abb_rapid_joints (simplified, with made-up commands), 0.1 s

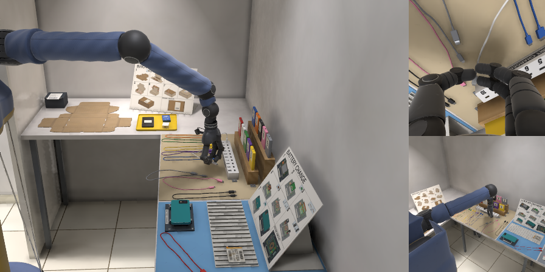R joints 67 112 -108 77 -50 14 95, 126 -1086 66, 1 -6 -100, 82 -58 4, 0, tips 0 -13 159, 15 6 158, -15 10 161. Torso joints 848. Base. Camera -1654 -1014 1012, 91 -2 -42, -1 -100 3
MoveAbsJ [66.9,112.3,-107.7,76.7,-50.5,14.1,94.5], v10, fine, tool0;
g_MoveTo 0.0;
Set_thumb [0.0,-13.2,159.1];
Set_index [15.2,5.5,158.0];
Set_middle [-15.2,10.3,161.0];
Set_torso [847.6];
Set_base [0.0,0.0,0.0];

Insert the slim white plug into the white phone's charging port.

MoveAbsJ [61.5,113.3,-103.8,79.5,-46.9,12.6,75.3], v300, fine, tool0;
Set_thumb [0.0,-6.2,155.1];
Set_index [15.2,4.5,158.0];
Set_middle [-15.2,3.4,157.9];
